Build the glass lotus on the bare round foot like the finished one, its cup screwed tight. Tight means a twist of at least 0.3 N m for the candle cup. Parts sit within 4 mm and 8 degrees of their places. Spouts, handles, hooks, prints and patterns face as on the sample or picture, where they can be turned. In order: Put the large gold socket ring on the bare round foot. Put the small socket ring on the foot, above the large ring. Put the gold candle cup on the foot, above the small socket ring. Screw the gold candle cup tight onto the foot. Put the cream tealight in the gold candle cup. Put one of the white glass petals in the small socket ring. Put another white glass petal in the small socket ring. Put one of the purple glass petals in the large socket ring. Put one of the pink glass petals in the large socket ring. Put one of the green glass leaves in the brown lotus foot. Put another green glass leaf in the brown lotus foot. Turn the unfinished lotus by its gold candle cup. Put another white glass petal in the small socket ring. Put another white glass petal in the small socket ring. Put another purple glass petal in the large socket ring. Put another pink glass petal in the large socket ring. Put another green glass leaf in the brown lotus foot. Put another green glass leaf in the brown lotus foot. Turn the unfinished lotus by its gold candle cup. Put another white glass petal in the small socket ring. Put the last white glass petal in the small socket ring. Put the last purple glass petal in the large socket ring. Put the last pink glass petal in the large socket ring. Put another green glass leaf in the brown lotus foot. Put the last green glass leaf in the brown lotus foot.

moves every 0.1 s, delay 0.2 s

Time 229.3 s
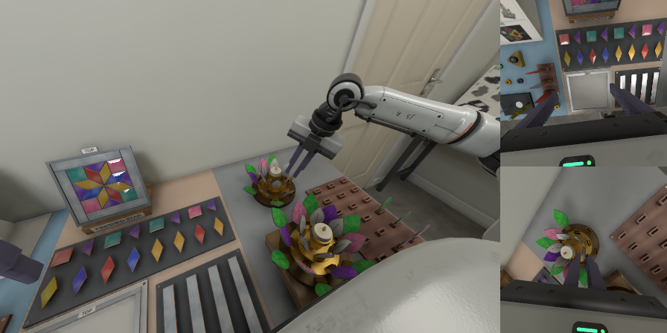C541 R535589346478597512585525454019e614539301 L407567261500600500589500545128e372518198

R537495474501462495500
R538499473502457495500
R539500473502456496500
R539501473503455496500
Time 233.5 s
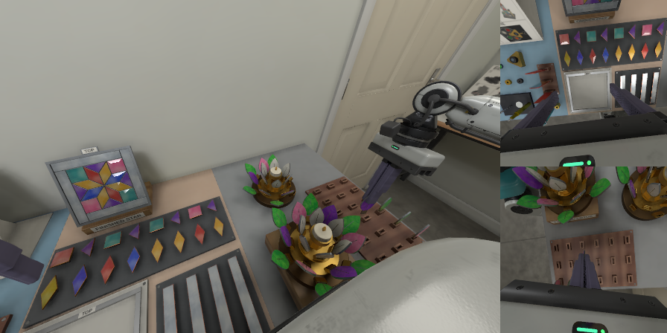C541 R578594326485597480492519598002e627536280 L407567261500600500589500545128e372518198

R465498541492517501500
R464498541493517502500
R464499541493517502500
R464499542493517502500
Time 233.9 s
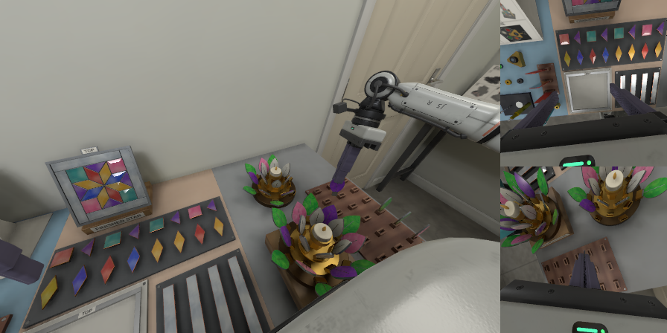C541 R562593344479593471516533593002e614538302 L407567261500600500589500545128e372518198

R464500542493517503500e460499535
R464502541494516503500e459499529
R464503539495515503500
R468507532496511503500
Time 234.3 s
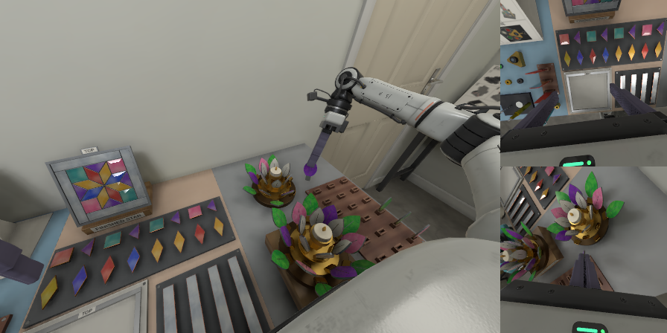C541 R546593361467588466537545581002e596539317 L407567261500600500589500545128e372518198

R474510523499506502500
R483512512
R491512502501501500500
R496510499
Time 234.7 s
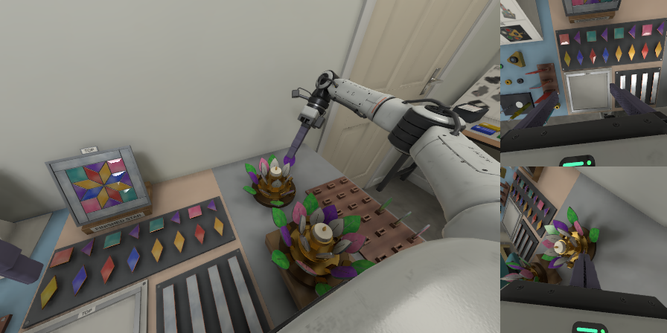C541 R533596373460585466546550573002e581541324 L407567261500600500589500545128e372518198

hold
hold
hold
R501500499
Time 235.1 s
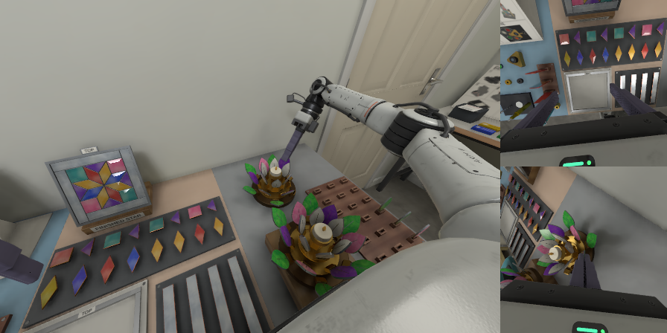C541 R531599373460585467547550573002e581542324 L407567261500600500589500545128e372518198

R501501498
R500502497
R499503497
R499504497
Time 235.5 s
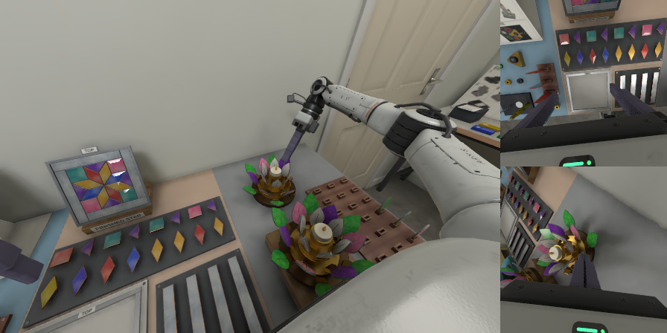C541 R531600372460585467547550573002e583542323 L407567261500600500589500545128e372518198

R499504498
R499504498
R499504497
R499505497
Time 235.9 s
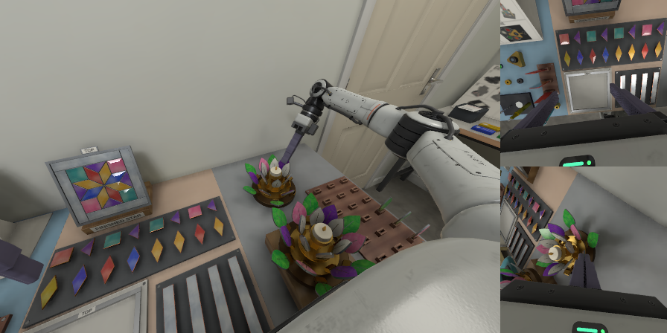C541 R531601371460585467547550573002e584543323 L407567261500600500589500545128e372518198

R499504497
R499504498
hold
hold
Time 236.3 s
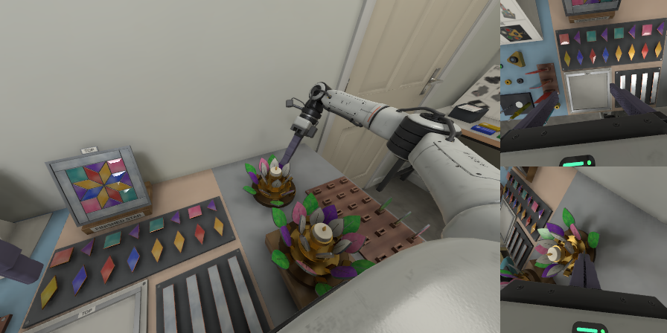C541 R530603371459585468547550573002e585544322 L407567261500600500589500545128e372518198

R500500500
hold
hold
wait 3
R501500500500500500515
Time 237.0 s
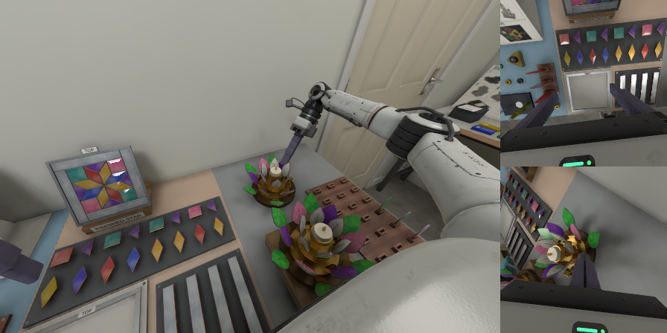C541 R530603371460585467547550573002e584544323 L407567261500600500589500545128e372518198

hold
hold
R500500499
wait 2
R502496502
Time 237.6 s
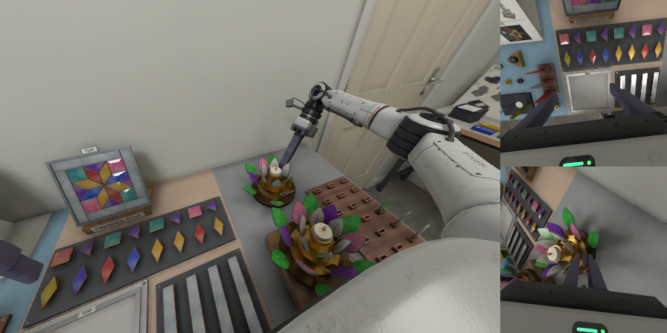C541 R530603371460585467547550573017e585544322 L407567261500600500589500545128e372518198

R505489504
R508483506
R511480506
R516481501500499500503
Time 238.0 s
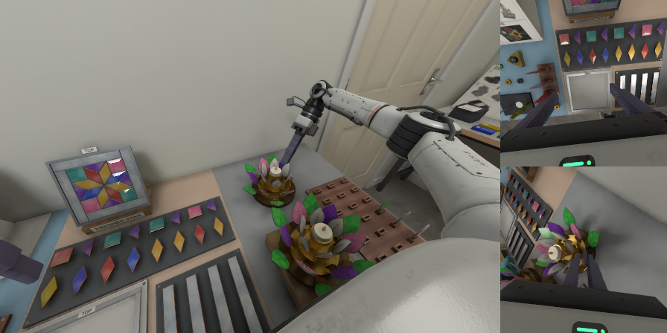C541 R532600372460585467547550573017e584542323 L407567261500600500589500545128e372518198

R522485493501497499500
R530489483502494498500
R537492474504490496500
R541495467505486495500
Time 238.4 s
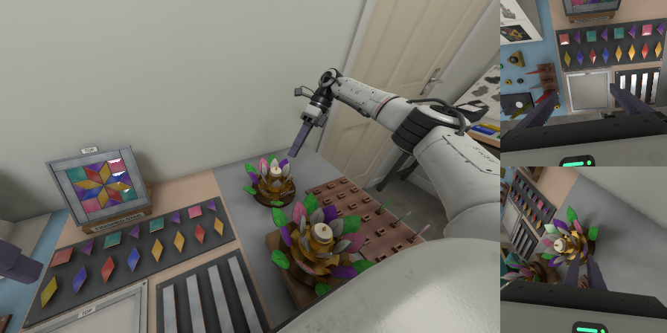C541 R540592371461586467545549575017e590539320 L407567261500600500589500545128e372518198

R543497465506484494500
R543498464506483494500
R543499463507483495500
R542500464507483496500
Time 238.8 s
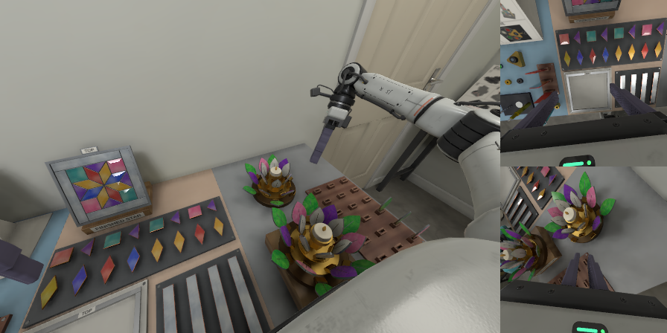C541 R558590357475592469531538587020e607538308 L407567261500600500589500545128e372518198

R542501464507483496500
R541501464507482496500
R541500464508482497500
R541500465508483497500
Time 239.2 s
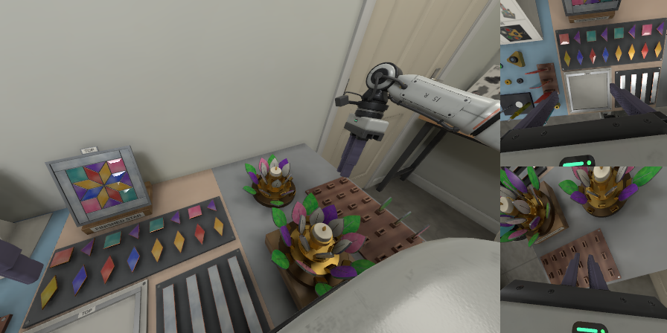C541 R576590341489596475510526596020e622537290 L407567261500600500589500545128e372518198

R541501465508483498500e521500445
R540502465508483499500
R539503465508483499500e511495435
R538504466508484499500
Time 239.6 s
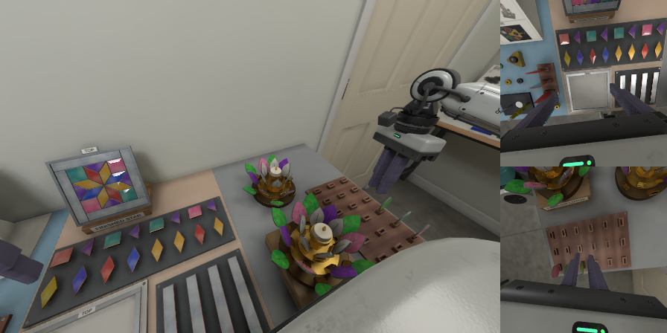C541 R594590325497599487484512598020e631536265 L407567261500600500589500545128e372518198

R537506467507486500500
R532510471505490500500
R524514478502494500500
R515518486500497500500e496505479
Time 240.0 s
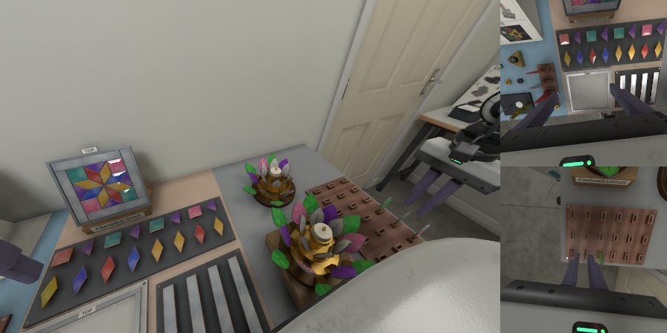C541 R610593311500600499463501593020e631535238 L407567261500600500589500545128e372518198

R507522493e498506490 Le500501501
R502523498500500500500e500505497
R500520500
R500513500
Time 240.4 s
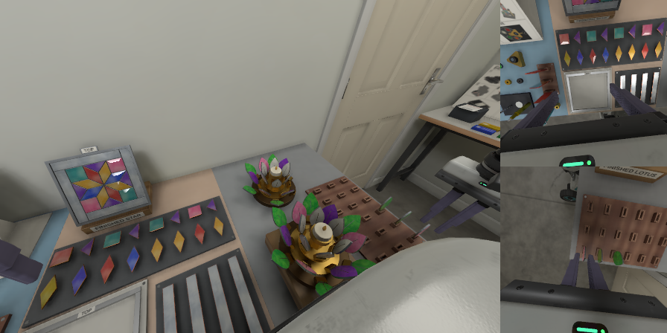C541 R616603305499600500459500591020e630537231 L407567261500600500589500545128e372519198

R500505500
hold
hold
R500500500500500500480
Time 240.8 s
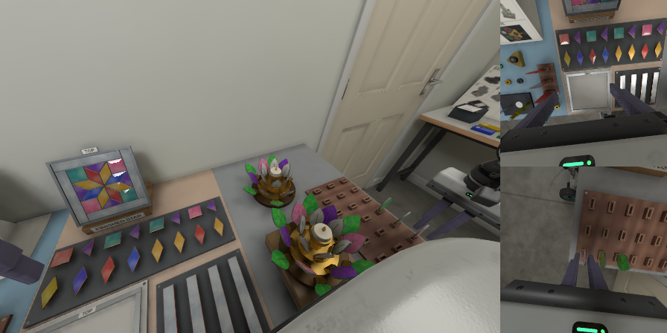C541 R616606305499600500460500591020e630537232 L407567261500600500589500545128e372519198

hold
hold
hold
R500500500
hold
